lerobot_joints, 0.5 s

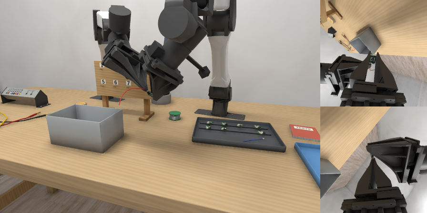R joints 47 32 73 16 91 56, 446 172 1015, 59 62 -52, -11 70 71, 2. L joints 2 23 75 74 49 -33, 426 196 994, 9 -65 -75, 64 62 -46, 17. Camera 876 430 1117, -86 -43 -29, -44 90 -1
{"right_j1.pos": 47.5, "right_j2.pos": 32.1, "right_j3.pos": 72.8, "right_j4.pos": 16.4, "right_j5.pos": 90.9, "right_j6.pos": 56.2, "right_grip.pos": 2, "left_j1.pos": 1.8, "left_j2.pos": 22.8, "left_j3.pos": 74.7, "left_j4.pos": 73.9, "left_j5.pos": 49.3, "left_j6.pos": -32.7, "left_grip.pos": 23}

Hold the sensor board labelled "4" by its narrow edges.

{"right_j1.pos": 47.6, "right_j2.pos": 32.1, "right_j3.pos": 73.4, "right_j4.pos": 15.3, "right_j5.pos": 91.4, "right_j6.pos": 56.1, "right_grip.pos": 32, "left_j1.pos": 1.7, "left_j2.pos": 22.8, "left_j3.pos": 74.7, "left_j4.pos": 74.1, "left_j5.pos": 49.5, "left_j6.pos": -32.7, "left_grip.pos": 9}
